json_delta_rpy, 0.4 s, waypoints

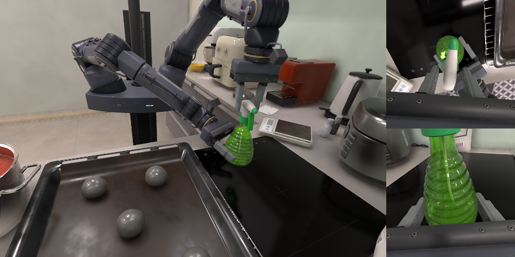R 593 350 33, 75 58 -31, 62 -79 1, 83. L 588 346 178, 0 -1 -100, -5 -100 1, 41. Camera 1063 114 375, -86 16 -48, 15 99 6

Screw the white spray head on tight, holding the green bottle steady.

{"right": {"position": {"x": 0.0, "y": 0.0, "z": -0.4}, "rotation": {"roll": -0.2, "pitch": 0.0, "yaw": 0.0}, "grip": 0.72}, "left": {"position": {"x": 0.0, "y": 0.3, "z": -0.1}}}
